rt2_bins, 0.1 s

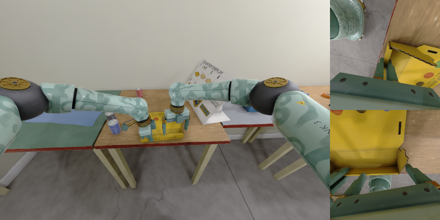R 535 -79 915, -15 2 -99, 23 -97 -5, 110. L 510 49 887, 1 -17 -98, 100 6 -1, 8. Base. Camera 160 -5 1362, 77 -4 -64, -5 -100 0

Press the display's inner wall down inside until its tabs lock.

0 128 128 128 128 128 128 1 128 128 128 128 128 128 243 128 128 128
